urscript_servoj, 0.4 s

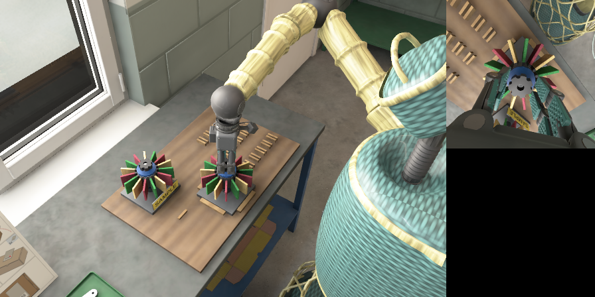R joints 114 28 83 125 -70 -82 -118, 511 41 160, 1 0 -100, -53 85 -1, 48. Torso joints 446. Camera 59 681 1046, 40 -56 -73, -81 -59 0
servoj([1.9950, 0.4949, 1.4483, 2.1783, -1.2256, -1.4357, -2.0613])
rq_move(145)
set_torso([0.446])

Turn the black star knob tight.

servoj([1.9707, 0.4994, 1.4729, 2.1788, -1.2364, -1.4563, -2.2800])
rq_move(190)
